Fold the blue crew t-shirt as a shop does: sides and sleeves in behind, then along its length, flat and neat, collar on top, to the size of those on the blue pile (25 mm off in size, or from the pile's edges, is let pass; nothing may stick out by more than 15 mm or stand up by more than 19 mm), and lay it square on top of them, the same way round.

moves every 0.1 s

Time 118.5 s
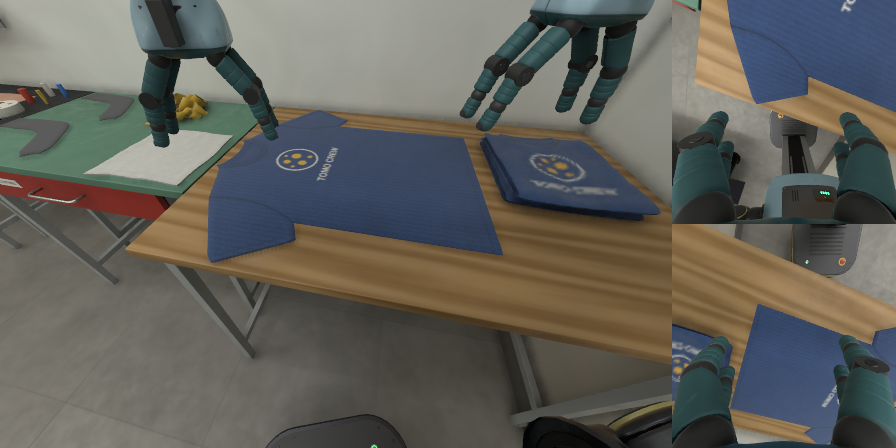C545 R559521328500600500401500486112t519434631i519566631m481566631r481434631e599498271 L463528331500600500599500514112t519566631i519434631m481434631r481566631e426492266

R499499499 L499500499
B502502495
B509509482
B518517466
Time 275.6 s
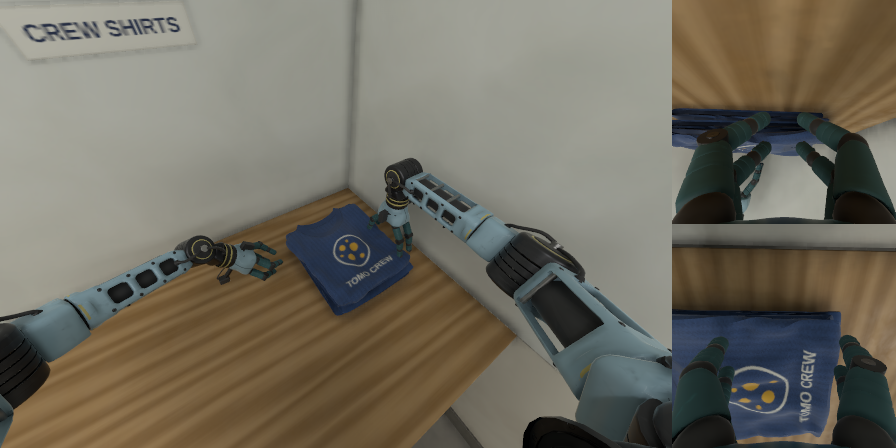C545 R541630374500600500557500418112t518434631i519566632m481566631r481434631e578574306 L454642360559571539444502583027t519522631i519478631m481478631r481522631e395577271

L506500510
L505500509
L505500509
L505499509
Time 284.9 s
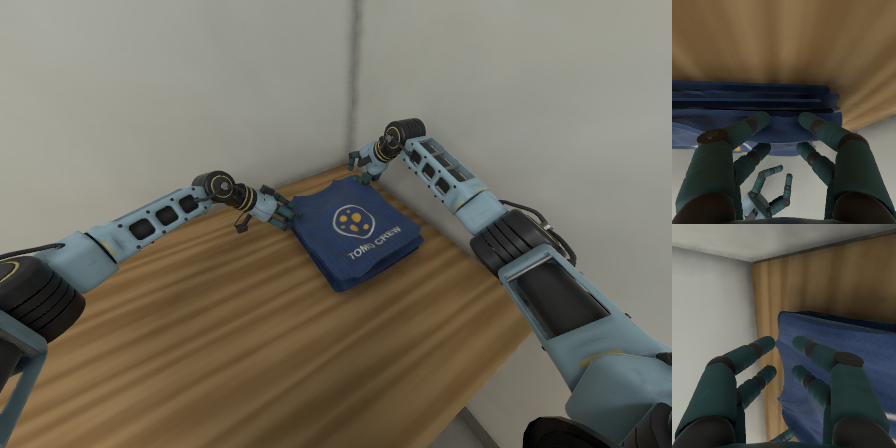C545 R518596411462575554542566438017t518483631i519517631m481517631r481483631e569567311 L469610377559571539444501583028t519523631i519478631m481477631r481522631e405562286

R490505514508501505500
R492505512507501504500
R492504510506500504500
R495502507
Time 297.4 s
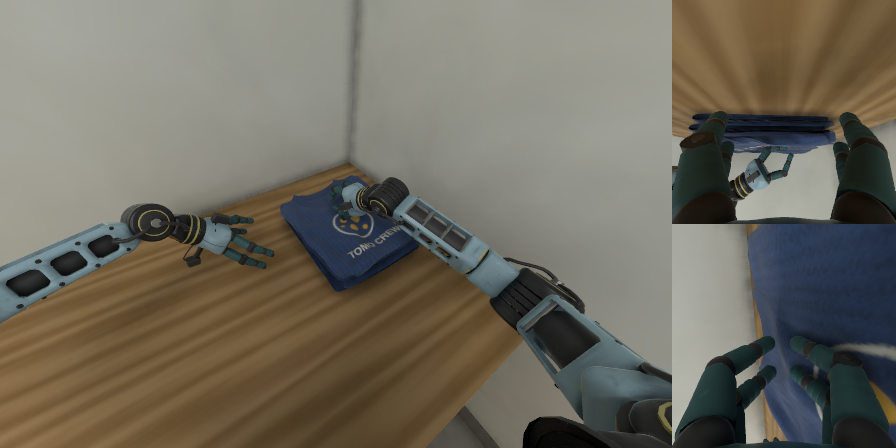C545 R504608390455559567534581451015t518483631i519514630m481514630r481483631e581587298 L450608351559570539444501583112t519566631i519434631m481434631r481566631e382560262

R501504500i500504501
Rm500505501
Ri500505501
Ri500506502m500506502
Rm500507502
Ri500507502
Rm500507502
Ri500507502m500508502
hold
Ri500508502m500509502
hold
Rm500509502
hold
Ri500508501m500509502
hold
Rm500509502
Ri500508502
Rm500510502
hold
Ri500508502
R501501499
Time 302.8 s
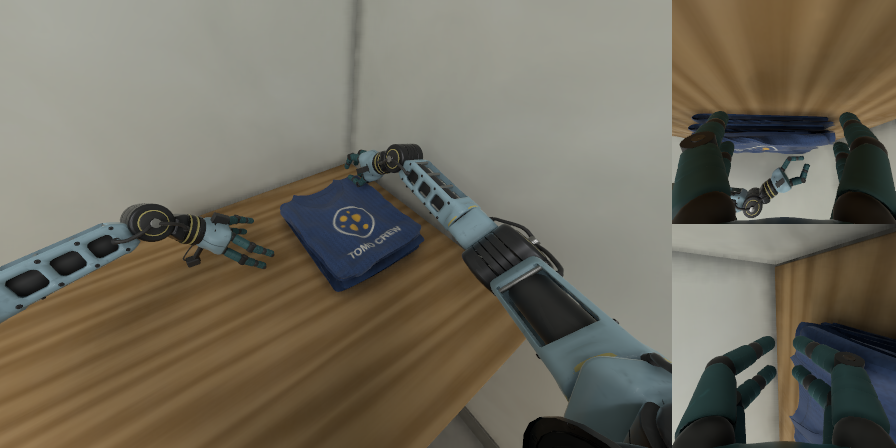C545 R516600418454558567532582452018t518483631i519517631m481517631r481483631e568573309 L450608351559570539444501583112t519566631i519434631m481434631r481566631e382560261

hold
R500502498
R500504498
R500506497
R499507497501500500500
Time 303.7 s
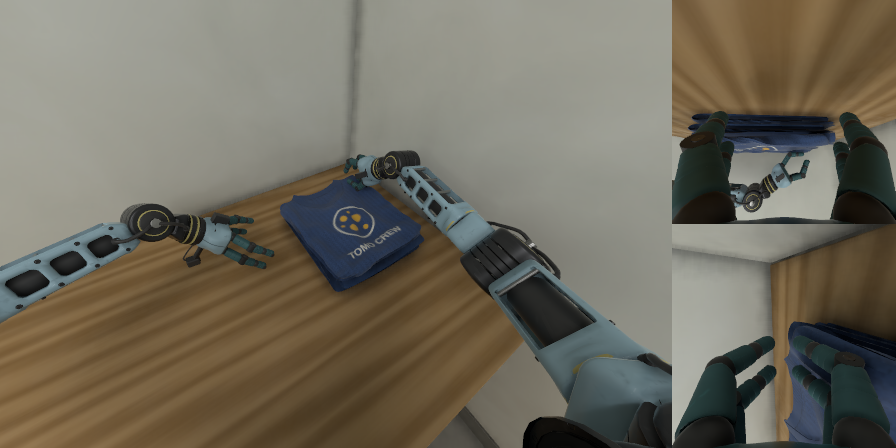C545 R515604418454557568532582453018t518483631i519517631m481517631r481483631e568574309 L450608351559570539444501583112t519566631i519434631m481434631r481566631e382560261

R499507497
R499506497
R499506497
R499507497
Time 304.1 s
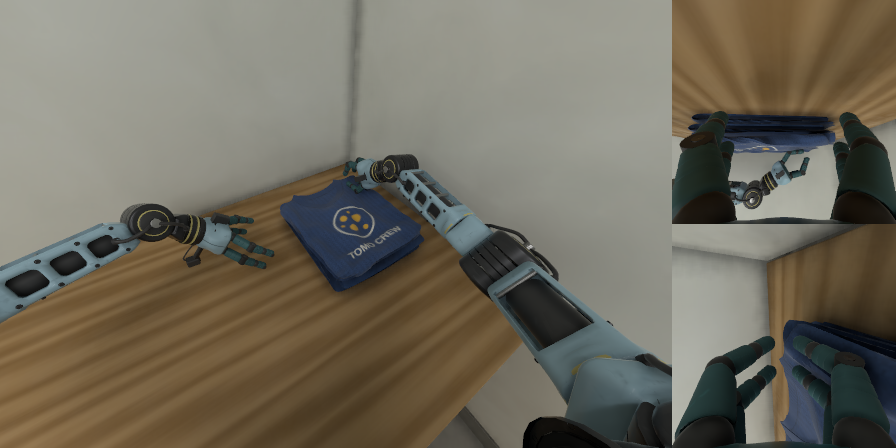C545 R515606418454557568532582453018t518483631i519517631m481517631r481483631e568575308 L450608351559570539444501583112t519566631i519434631m481434631r481566631e382560261

R498507497
R498507497
R499505497
R499504498
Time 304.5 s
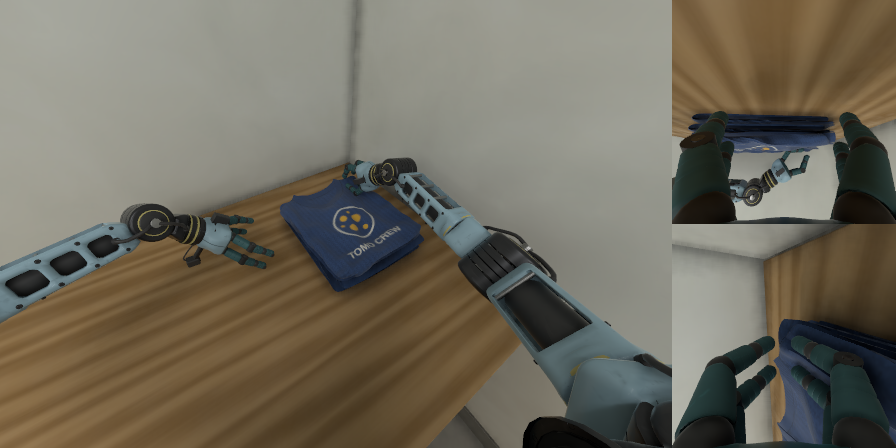C545 R514608417454557568533582453016t518483631i519515631m481515631r481483631e567576308 L450608351559570539444501583112t519566631i519434631m481434631r481566631e382560262

hold
Rm500502501
Ri500503501m500503501
Ri500504501
Rm500504501
Ri500505502
Rm500505501
Ri500505502
Ri500505501m500505501
Ri500505501
Ri500506501m500505501
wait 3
Rm500505501
hold
Ri500506501
hold
hold
Ri500506502
R500500498
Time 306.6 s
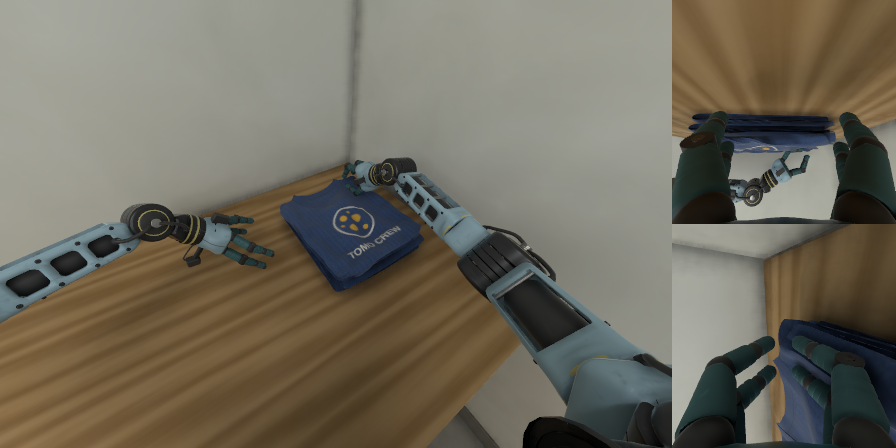C545 R514608418454557568533582453017t518483631i519516631m481517631r481483631e567576308 L450608351559570539444501583112t519566631i519434631m481434631r481566631e382560262

R500496498m500505502
R500492498499500501500
R500488498499500500500
R500485497499500500500
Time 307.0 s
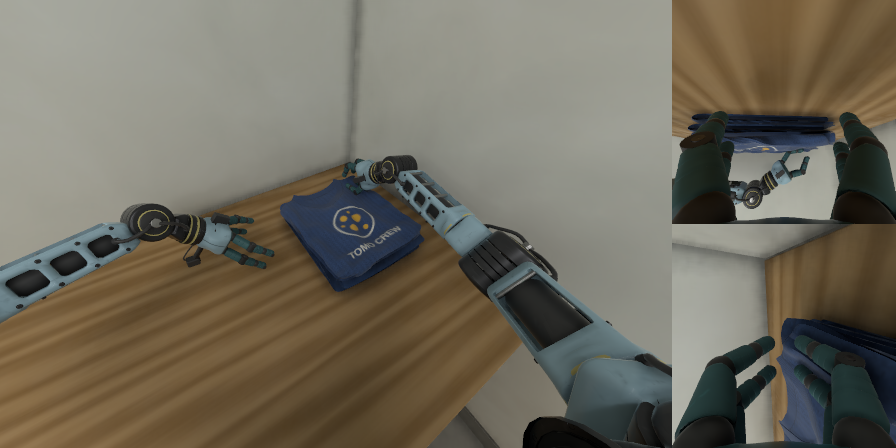C545 R514606417454558567533582452020t518483631i519520632m481520632r481483631e567575308 L450608351559570539444501583112t519566631i519434631m481434631r481566631e382560262

R501483497499500500500i500502500m500501500
R501484496i500499499m500497499
R501484496498500500500i500496499
R501487496497500499500i500496499m500497499
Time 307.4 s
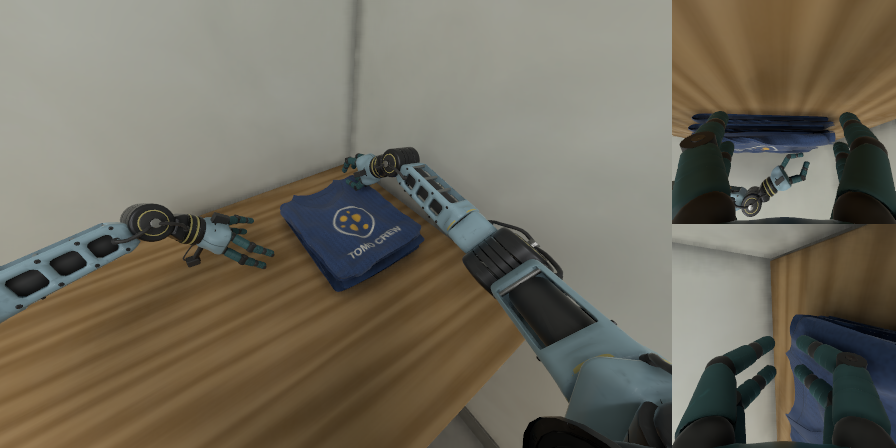C545 R514602416454559567533581451021t518483631i519520632m481519632r481483631e569574309 L450608351559570539444501583112t519566631i519434631m481434631r481566631e382560261

R502489495496500497500m500498499
R504492492494500496500
R506493487492500494500
R509494482490500493500i500499500
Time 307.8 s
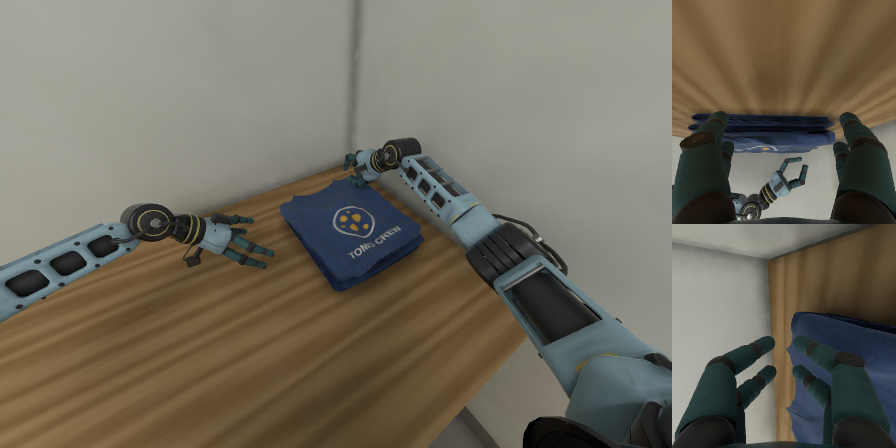C545 R515599414456564563536577447018t518483631i519518631m481517631r481483631e570572309 L450608351559570539444501583112t519566631i519434631m481434631r481566631e382560261

R513495476488500492500
R516496470487500492500
R519496465487500492500
R522496460487500491500
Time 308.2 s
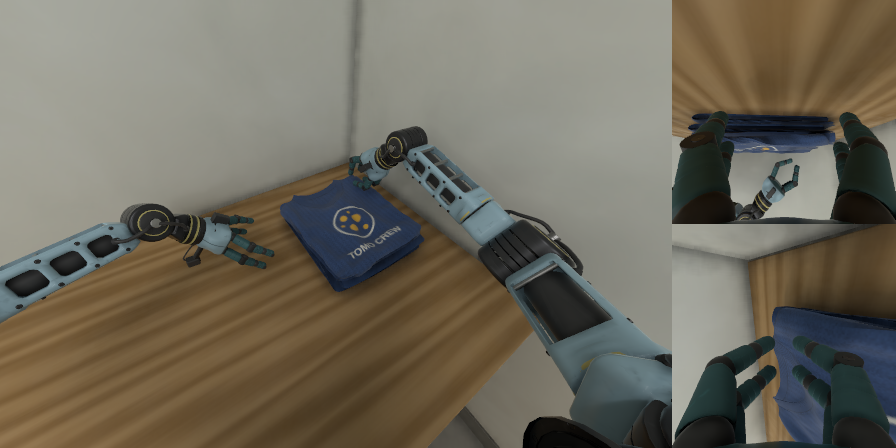C545 R519598406463575554542566437018t518483631i519517631m481517631r481483631e575570309 L450608351559570539444501583112t519566631i519434631m481434631r481566631e382560261

R524497457487500491500
R525497454486499491500
R526498453486499491500
R526498453486499491500
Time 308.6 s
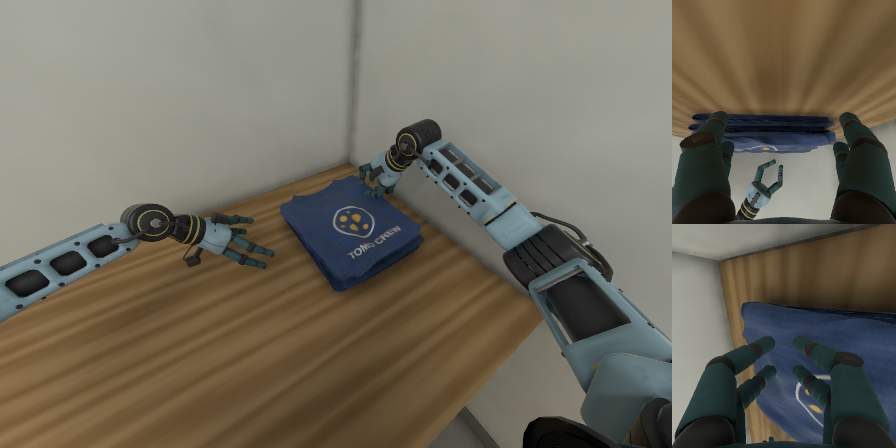C545 R527597392470585543547553430017t518483631i519517631m481517631r481483631e584570306 L450608351559570539444501583112t519566631i519434631m481434631r481566631e382560262

R526498454486500491500
R525498456486500491500
R523499459486500491500
R520499464486499492500
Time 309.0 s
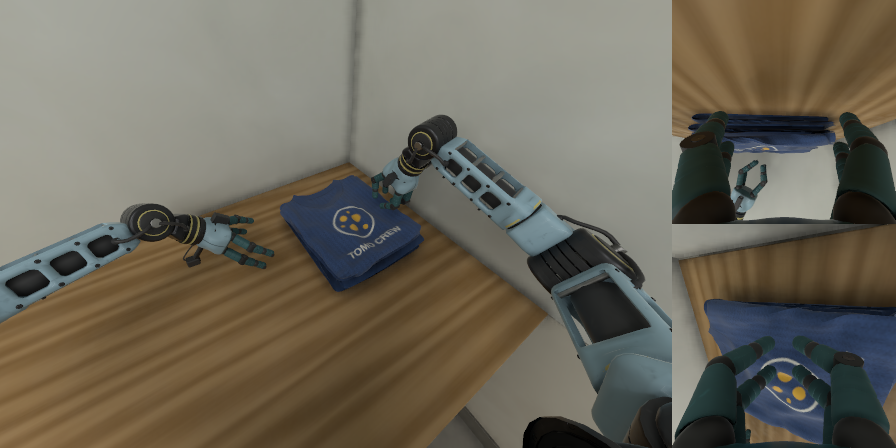C545 R535597378479593531552538423017t518483631i519517631m481517631r481483631e591569303 L450608351559570539444501583112t519566631i519434631m481434631r481566631e382560262

R517499469487499492500e504498498
R514500474489499493500
R512502477491500494500
R510505480493500495500
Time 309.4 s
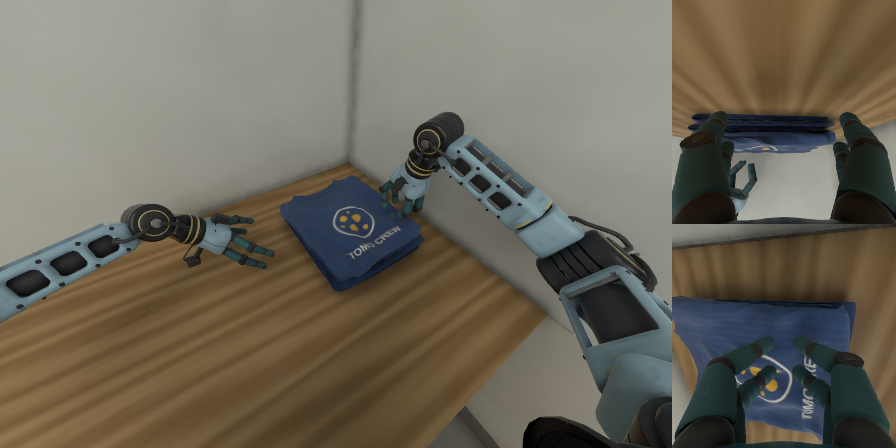C545 R540597369486597520555524420017t518483631i519517631m481517631r481483631e593568302 L450608351559570539444501583112t519566631i519434631m481434631r481566631e382560262

R509506482494500496500
R508508484495500497500
R507509485495500497500
R506509487495500497500
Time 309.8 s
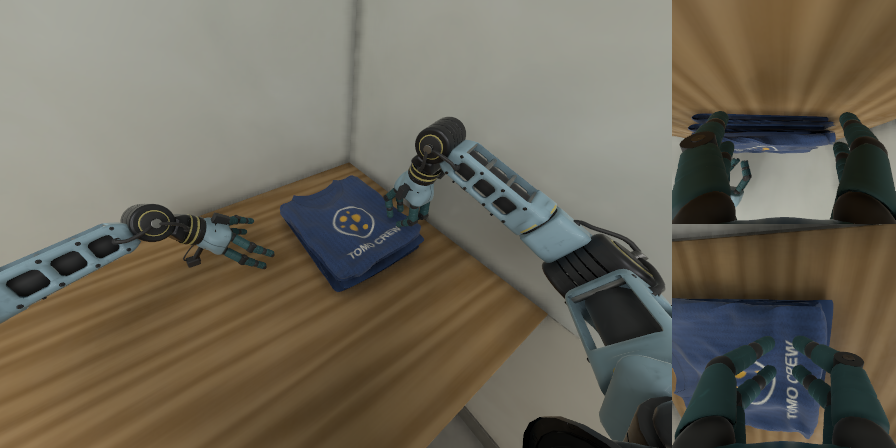C545 R542599365489598515555518419017t518483631i519517631m481517631r481483631e595569300 L450608351559570539444501583112t519566631i519434631m481434631r481566631e382560262

R506509488
R505509490496500498500
R504508491497500498500
R503506493497500498500
